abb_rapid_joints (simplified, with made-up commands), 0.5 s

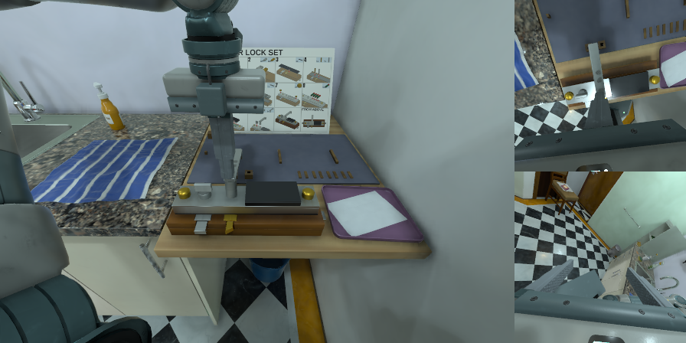R joints 147 -7 0 117 118 -75 36, -145 -2 443, -37 78 -51, 60 61 52, 128. L joints 144 44 -107 129 134 -85 96, 371 191 127, 0 0 -100, 33 -94 0, 0. Torso joints 529. Base. Head 22 39. Camera 132 34 350, 72 30 -63, 38 -92 0
T_ROB_R: MoveAbsJ [146.6,-6.9,0.3,116.7,118.3,-75.1,35.7], v10, fine, tool0;
T_ROB_R: g_MoveTo 128.0;
T_ROB_L: MoveAbsJ [144.3,43.8,-107.0,128.9,133.6,-85.4,96.4], v10, fine, tool0;
T_ROB_L: g_MoveTo 0.0;
Set_torso [529.2];
Set_base [0.0,0.0,0.0];
Set_head [22.4,38.8];

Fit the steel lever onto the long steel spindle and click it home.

T_ROB_R: MoveAbsJ [146.5,-6.9,0.3,116.8,118.3,-75.2,35.6], v10, fine, tool0;
T_ROB_L: MoveAbsJ [143.7,44.0,-107.3,129.5,132.8,-84.8,96.7], v10, fine, tool0;
T_ROB_L: g_MoveTo 0.4;
